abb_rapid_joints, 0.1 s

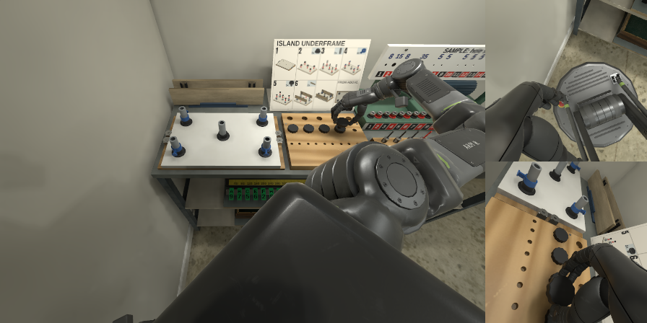R joints 109 119 -108 65 120 -77 -83, 137 -716 935, 1 -1 -100, 91 41 0, 38, tips 15 18 124, 24 71 125, 6 71 125, -10 42 57, -21 41 52. L joints -34 10 -4 140 23 -102 28, 101 145 789, -61 -35 -71, -75 -2 66, 96, tips 15 12 123, 21 -106 124, 4 -106 125, -13 -107 122, -28 -104 102. Torso joints 335. Base. Head -46 54. Camera 44 -56 1416, 40 -42 -81, -72 -69 1
T_ROB_R: MoveAbsJ [109.0,119.1,-108.5,65.1,120.0,-76.7,-83.1], vmax, fine, tool0;
T_ROB_R: g_MoveTo 37.9;
T_ROB_R: Set_thumb [15.1,18.3,124.3];
T_ROB_R: Set_index [23.8,71.5,125.5];
T_ROB_R: Set_middle [6.1,70.9,125.2];
T_ROB_R: Set_ring [-10.0,41.6,56.7];
T_ROB_R: Set_little [-21.5,40.7,51.8];
T_ROB_L: MoveAbsJ [-34.2,10.2,-3.8,139.6,22.5,-102.2,28.4], vmax, fine, tool0;
T_ROB_L: g_MoveTo 96.0;
T_ROB_L: Set_thumb [15.0,12.0,123.1];
T_ROB_L: Set_index [21.1,-105.7,124.2];
T_ROB_L: Set_middle [4.0,-106.2,125.3];
T_ROB_L: Set_ring [-12.5,-106.9,121.5];
T_ROB_L: Set_little [-28.1,-104.4,102.2];
Set_torso [334.8];
Set_base [0.0,0.0,0.0];
Set_head [-46.0,54.0];

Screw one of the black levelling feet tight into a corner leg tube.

T_ROB_R: MoveAbsJ [109.3,113.7,-110.2,67.0,121.4,-88.3,-97.4], vmax, fine, tool0;
T_ROB_R: g_MoveTo 23.1;
T_ROB_R: Set_thumb [16.2,37.2,120.3];
T_ROB_R: Set_index [22.7,62.6,123.8];
T_ROB_R: Set_middle [5.9,61.2,122.2];
T_ROB_R: Set_ring [-10.4,42.9,55.9];
T_ROB_R: Set_little [-21.4,41.5,51.0];
Set_base [-0.1,0.1,0.0];
Set_head [-45.9,53.8];
